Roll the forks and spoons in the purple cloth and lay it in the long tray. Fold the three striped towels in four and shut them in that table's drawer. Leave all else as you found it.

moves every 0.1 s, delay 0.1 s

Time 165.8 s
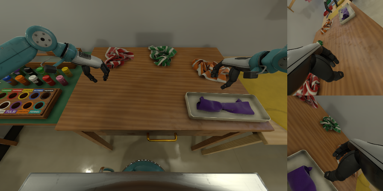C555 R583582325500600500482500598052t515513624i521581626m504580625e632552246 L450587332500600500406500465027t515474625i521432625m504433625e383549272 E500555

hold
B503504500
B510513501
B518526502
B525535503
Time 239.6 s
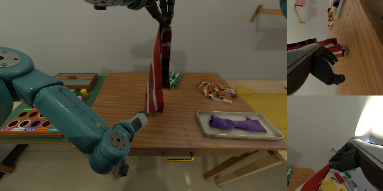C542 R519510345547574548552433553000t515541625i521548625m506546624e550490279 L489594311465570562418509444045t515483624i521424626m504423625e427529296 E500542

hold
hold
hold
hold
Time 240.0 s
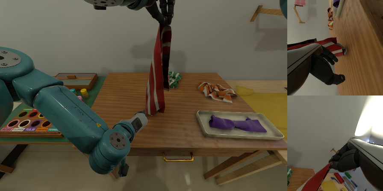C542 R519510345547574548552433553000t515541625i521548625m506546624e550490279 L489594311465570562418509444045t515483624i521424626m504423625e427529296 E500542

hold
hold
hold
hold
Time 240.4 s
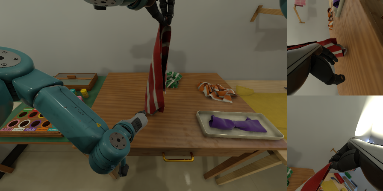C542 R519510345547574548552433553000t515541625i521548625m506546624e550490279 L489594311465570562418509444045t515483624i521424626m504423625e427529296 E500542

hold
hold
hold
hold
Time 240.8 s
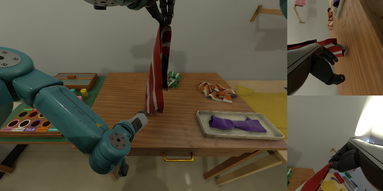C542 R519510345547574548552433553000t515541625i521548625m506546624e550490279 L489594311465570562418509444045t515483624i521424626m504423625e427529296 E500542

hold
hold
hold
hold
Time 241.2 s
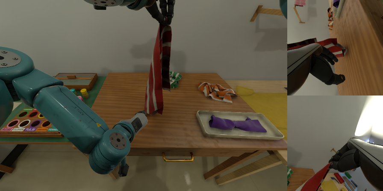C542 R519510345547574548552433553000t515541625i521548625m506546624e550490279 L489594311465570562418509444045t515483624i521424626m504423625e427529296 E500542

hold
hold
hold
hold
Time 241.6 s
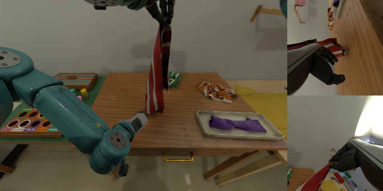C542 R519510345547574548552433553000t515541625i521548625m506546624e550490279 L489594311465570562418509444045t515483624i521424626m504423625e427529296 E500542

hold
hold
hold
hold
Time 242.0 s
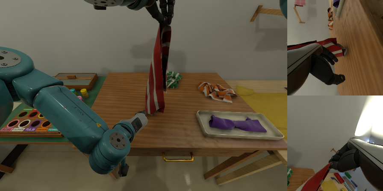C542 R519510345547574548552433553000t515541625i521548625m506546624e550490279 L489594311465570562418509444045t515483624i521424626m504423625e427529296 E500542

hold
hold
hold
hold
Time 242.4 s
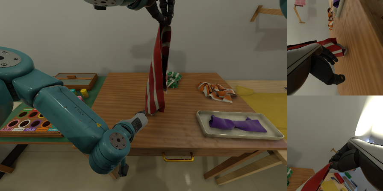C542 R519510345547574548552433553000t515541625i521548625m506546624e550490279 L489594311465570562418509444045t515483624i521424626m504423625e427529296 E500542

hold
hold
hold
hold
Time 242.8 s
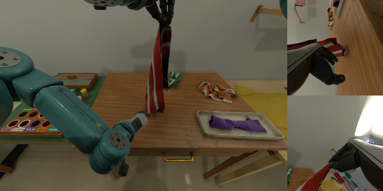C542 R519510345547574548552433553000t515541625i521548625m506546624e550490279 L489594311465570562418509444045t515483624i521424626m504423625e427529296 E500542

hold
hold
hold
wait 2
L508499500500499501500
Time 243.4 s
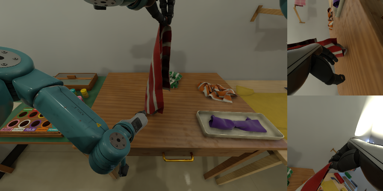C542 R519510345547574548552433553000t515541625i521548625m506546624e550490279 L489594311465570562418509444045t515483624i521424626m504423625e427529296 E500542

L518498500500499503500
L529497502501498505500
L536496503501498507500e547500502
L540496503501497508500e550499500
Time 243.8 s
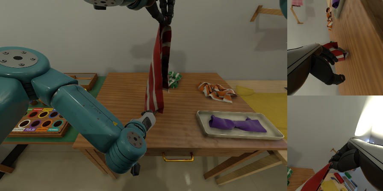C542 R519510345547574548552433553000t515541625i521548625m506546624e550490279 L498593312460568562419505442045t515483624i521424626m504423625e435530297 E500542

L541496503501497508500e546508498
L543496504501498509500e541523497
L545496506501498510500e541531494
L542497508501498511500e539530491
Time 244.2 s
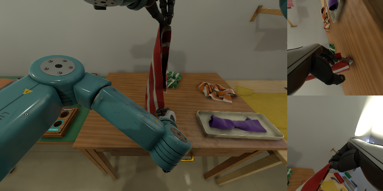C542 R519510345547574548552433553000t515541625i521548625m506546624e550490279 L515591313449561561421495439045t515483624i521424626m504423625e455534297 E500542

L536498510502498510500e536525488
L525504518502499507500e522524491
L514510527e507526495
L501516531501501501500e493529499
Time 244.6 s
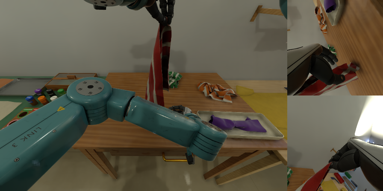C542 R519510344547574548552433553000t515541625i521548625m506546624e550490279 L528591319440553559424486436045t515483624i521424626m504423625e470545293 E500542

L491519529e484528501
L486516521e481525501
L486511513e482520501
L491506505e489511501
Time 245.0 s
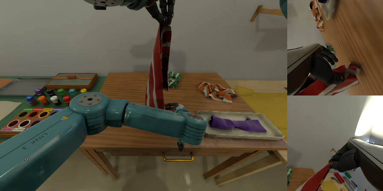C542 R519510345547574548552433553000t515541625i521548625m506546624e550491279 L525598330440553560424486436045t515483624i521424626m504423625e466557292 E500542

Le496504501
hold
hold
hold
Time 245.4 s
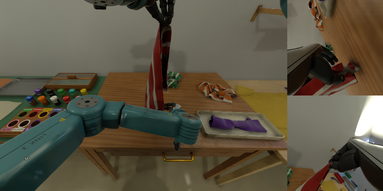C542 R519510344547574548552433553000t515541625i521548625m506546624e550490279 L524599330440553560424486437045t515483624i521424626m504423625e463560292 E500542

Lt500498500i500503500m500502500
Lt500495500i500506500m500505500
Lm500505500
Lt500496500i500506500m500505500
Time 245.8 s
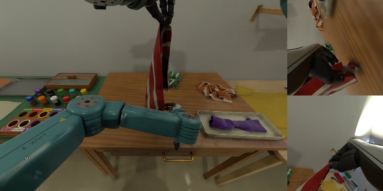C542 R519510344547574548552433553000t515541625i521548625m506546624e550490279 L524599330440552560424486437038t515480624i521428626m504426625e463560292 E500542

Lt500496500i500506500m500505500
Li500506500m500505500
Lt500496500i500506500m500505500
Lt500496500i500506500m500505500
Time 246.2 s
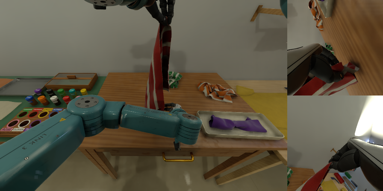C542 R519510344547574548552433553000t515541625i521548625m506546624e550490279 L524599330440552560424486437027t515476624i521435626m504433625e463560292 E500542

Lt500496500i500506500m500505500
Lt500496500i500506500m500505500
Lt500496500i500506500m500505500
Lt500496500i500506500m500505500
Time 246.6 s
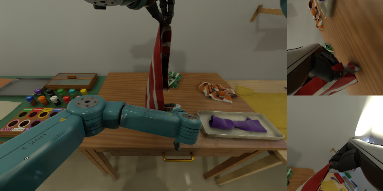C542 R519510344547574548552433553000t515541625i521548625m506546624e550490279 L524599330440553560424486437016t515471624i521442626m504439626e463560292 E500542

Lt500495500i500507500m500506500
Lt500495500m500506500
Lt500495500m500506500
Lt500495500i500503499m500506499
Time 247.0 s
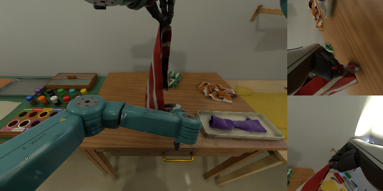C542 R519510344547574548552433553000t515541625i521548625m506546624e550490279 L524599330440553560424486437004t515466624i521449626m504446626e463560292 E500542

Lt500495500i500504499m500506500
Lt500494500m500505500
Lt500493500
Lt500493498i500505498m500502499
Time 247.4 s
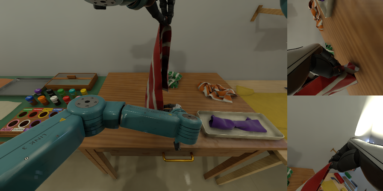C542 R519510344547574548552433553000t515541625i521548625m506546624e550490279 L524599330440552560424486437000t515464626i521449626m504452626e463560292 E500542

Lt502481493i498513495m500507496
Lt503471487i497520491m501511494
Lt504466484i497523489m501511494
hold
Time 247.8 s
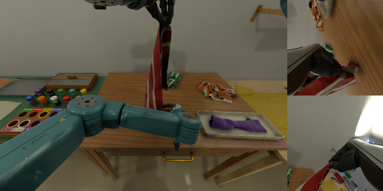C542 R519510344547574548552433553000t515541625i521548625m506546624e550490279 L524599330440553560424486437000t514463625i521451625m503454625e463560292 E500542

Lm501510494
hold
hold
hold
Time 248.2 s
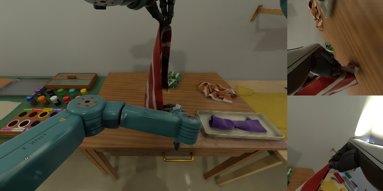C542 R519510344547574548552433553000t515541625i521548625m506546624e550490279 L524599330440553560424486437000t514462625i522451625m504454625e463560292 E500542

hold
hold
hold
hold
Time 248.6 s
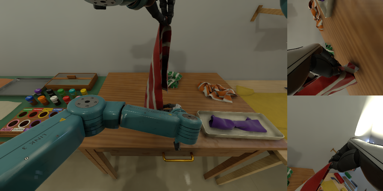C542 R519510344547574548552433553000t515541625i521548625m506546624e550490279 L524599330440553560424486437000t514462625i522452625m504454625e463560292 E500542

hold
hold
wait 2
R502500497499499500500 L494499495499503502500e492505500
R504500494499497501500e510492495 L488497490497506503500e483509501
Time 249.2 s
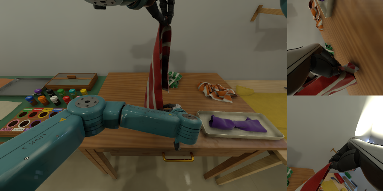C542 R519510344547574548552433553000t515541625i521548625m506546624e550490279 L524599330440553560424486437000t514462625i522452625m504454625e463560292 E500542

R507500491498495501500e515487490 L481495484495509505500e475506504
R509502489497494501500e518485488 L476494481494511506500e471497507
R510503489496494501500e520487489 L474493481494513507500e468487509
R509503489496493501500e521490490 L474493483494513507500e468485507
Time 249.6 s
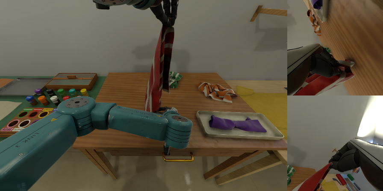C542 R521510341543576549549435558000t515541625i521548625m506546624e556486275 L517597324445553564418478448000t514462625i522452625m504454625e453561294 E500542

R510503490496493501500e522493493 L474492486494513508500
R510503491496493502500 L474491490494512508500
R510504492496493502500 L474491492493512507500
R510505492497494501500 L473491494493513507500
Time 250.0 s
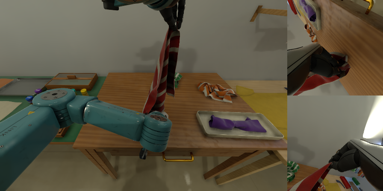C542 R525512337537579549544439566000t515541625i521548625m506546624e565483272 L506594318452553570413465467000t513462625i522452625m504454625e439556297 E500542

R510506492497494501500 L473490494493513508500
R510507493496493501500 L474489495494513508500
R511508493496493501500 L475488495494513507500
R511509494496493501500 L475487496493512507500
